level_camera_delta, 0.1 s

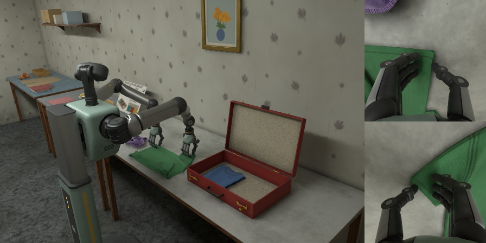R 0 927 1780, -1 100 -2, -76 -2 -65, 29, tips 0 -24 145, 23 22 147, 0 22 147, -23 22 146. L -237 927 1943, -3 100 -3, 76 4 65, 26, tips 0 23 145, 23 -20 146, 0 -21 147, -23 -21 147. Base. Camera 949, -2 36 93, 100 6 0

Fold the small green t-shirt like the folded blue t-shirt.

R499505498500500500501t500500500i500500500m500500500r500501500 L499505500500500501501t500501500i500500500m500499500r500500500
